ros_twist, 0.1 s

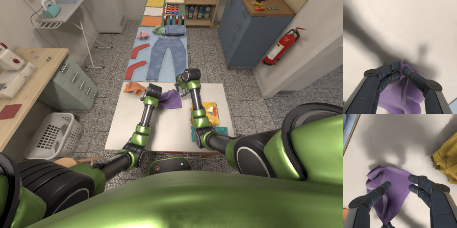R 611 -158 922, 0 0 -100, -86 -51 0, 36, tips 0 -27 146, 12 26 147, -12 26 147. L 565 47 887, 0 0 -100, 95 30 0, 2, tips 0 12 145, 12 -7 148, -12 -6 147. Base. Head -9 63. Camera 96 -10 1613, 45 -7 -89, -15 -99 0

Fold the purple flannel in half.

right_twist: {linear: {x: -0.032, y: 0.021, z: -0.021}, angular: {x: 0.00, y: -0.01, z: -0.11}}
right_gripper: {position: 0.036}
right_thumb: {thumb_x: 0.000, thumb_y: 0.000, thumb_z: 0.000}
right_index: {index_x: 0.000, index_y: 0.000, index_z: 0.000}
right_middle: {middle_x: 0.000, middle_y: 0.000, middle_z: 0.000}
left_twist: {linear: {x: 0.000, y: 0.000, z: 0.000}, angular: {x: 0.00, y: 0.00, z: 0.00}}
left_gripper: {position: 0.000}
left_thumb: {thumb_x: 0.000, thumb_y: 0.000, thumb_z: 0.000}
left_index: {index_x: 0.000, index_y: 0.000, index_z: 0.000}
left_middle: {middle_x: 0.000, middle_y: 0.000, middle_z: 0.000}
cmd_vel: {linear: {x: 0.000, y: 0.000}, angular: {z: 0.00}}
head: {pan: 0.00, tilt: 0.00}
